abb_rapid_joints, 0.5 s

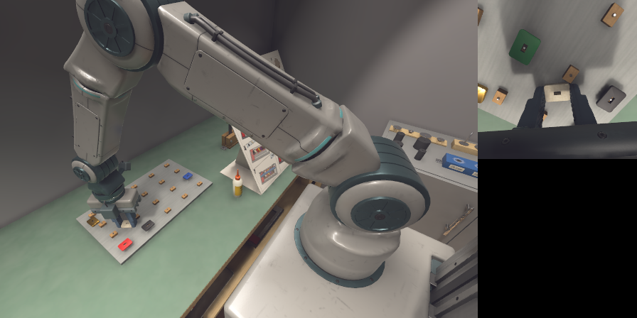R joints -23 54 -3 96 4 30 -111, 562 193 23, 0 0 -100, -78 -63 0, 30. Torso joints 587. Base. Camera 82 300 562, 46 -63 -62, -80 -60 1
MoveAbsJ [-22.9,53.9,-2.6,96.0,4.2,30.0,-111.3], vmax, fine, tool0;
g_MoveTo 30.1;
Set_torso [586.5];
Set_base [0.0,0.0,0.0];

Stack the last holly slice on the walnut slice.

MoveAbsJ [-22.7,49.3,-4.2,97.8,5.9,33.1,-112.0], vmax, fine, tool0;
g_MoveTo 20.1;
